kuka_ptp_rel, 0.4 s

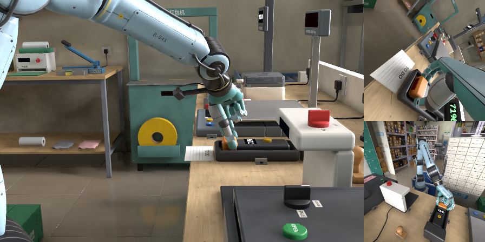R joints -41 -8 26 98 35 31 -81, 677 441 928, 33 1 -94, -1 100 0, 58, tips 18 16 148, 28 92 149, 8 92 149, -12 51 67, -26 50 61. Camera 608 -600 1229, -6 97 -23, 100 5 -2

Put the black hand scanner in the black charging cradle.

PTP_REL {A1 -0.01, A2 0.05, A3 -0.80, A4 -0.49, A5 -1.11, A6 1.02, A7 1.31}
GRIP(59.7)
SET_thumb({thumb_x -2.8, thumb_y -36.0, thumb_z 8.0})
SET_index({index_x 1.7, index_y 19.0, index_z 3.6})
SET_middle({middle_x 0.5, middle_y 18.0, middle_z 5.7})
